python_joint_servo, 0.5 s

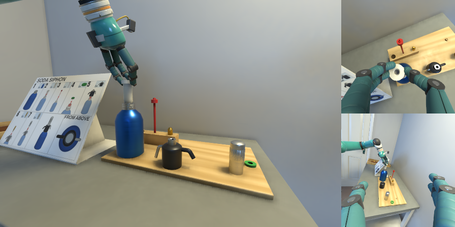R joints 40 58 29 111 125 -72 39, 450 -249 360, 32 95 -7, 90 -28 33, 126, tips 0 -75 146, 12 74 147, -12 74 147. L joints 74 89 -26 124 -102 87 -57, 511 305 235, 57 1 -82, -30 -93 -22, 21, tips 0 20 145, 12 -13 145, -12 -23 147. Torso joints 424. Base. Head 23 8. Camera 187 36 196, 91 39 -15, 39 -92 0
right.servo_j([0.695, 1.015, 0.504, 1.940, 2.179, -1.259, 0.680])
right.gripper.move(0.126)
right.move_thumb(0.000, -0.075, 0.146)
right.move_index(0.012, 0.074, 0.147)
right.move_middle(-0.012, 0.074, 0.147)
left.servo_j([1.290, 1.558, -0.459, 2.173, -1.778, 1.521, -0.992])
left.gripper.move(0.021)
left.move_thumb(0.000, 0.020, 0.145)
left.move_index(0.012, -0.013, 0.145)
left.move_middle(-0.012, -0.023, 0.147)
torso.move(0.424)
base.move(0.000, 0.000, 0.000)
head.move(0.403, 0.146)

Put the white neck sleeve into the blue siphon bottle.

left.servo_j([1.187, 1.565, -0.481, 2.215, -1.857, 1.433, -0.960])
left.gripper.move(0.006)
left.move_thumb(0.000, 0.007, 0.140)
left.move_index(0.012, -0.011, 0.144)
left.move_middle(-0.012, -0.003, 0.140)
head.move(0.401, 0.146)
